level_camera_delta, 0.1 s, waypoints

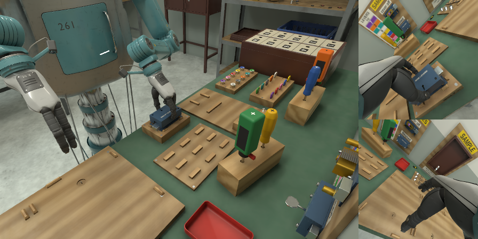R -275 312 372, 0 100 0, 67 0 -75, 96, tips 15 -12 123, 21 106 124, 4 106 125. L -61 449 621, 0 100 1, -75 0 66, 35, tips 15 -12 124, 16 -80 125, 7 -44 63. Base. Camera 1317, -2 61 79, 100 3 0

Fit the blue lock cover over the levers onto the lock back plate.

R500500500500500500500 L500508500499502500485t501482497i502517497m500500501 B500500500
